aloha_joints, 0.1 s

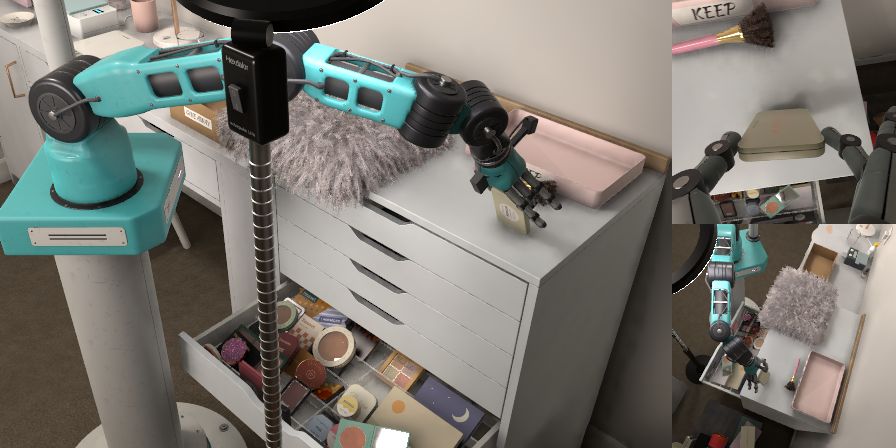R joints 20 67 43 -41 45 66, 743 -94 536, 41 35 -84, 64 -77 0, 63, tips 0 -42 122, 19 79 115, 0 36 123, -19 77 116. Camera 442 -1106 1193, 1 82 -58, 100 -1 0
[0.345, 1.169, 0.743, -0.713, 0.779, 1.154, 0.59, 0.000, -0.042, 0.122, 0.019, 0.079, 0.115, 0.000, 0.036, 0.123, -0.019, 0.077, 0.116]

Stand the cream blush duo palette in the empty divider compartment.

[0.341, 1.215, 0.539, -0.825, 0.899, 1.312, 0.45, 0.000, -0.038, 0.122, 0.019, 0.080, 0.114, 0.000, 0.031, 0.123, -0.019, 0.081, 0.113]
